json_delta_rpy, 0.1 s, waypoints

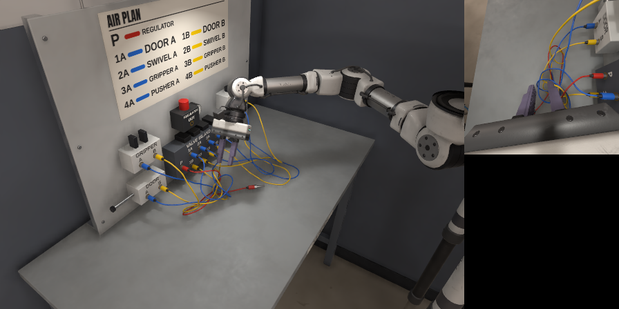R 772 144 981, -12 52 -85, 97 23 0, 25. Base. Camera 288 804 1576, 47 -67 -57, -82 -57 0

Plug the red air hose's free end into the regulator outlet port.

{"arm": {"position": {"x": -24.2, "y": -16.1, "z": -5.3}, "rotation": {"roll": -0.8, "pitch": -0.4, "yaw": 23.6}}, "base": {"forward": -0.1, "left": 0.2, "turn_left": 0.0}}
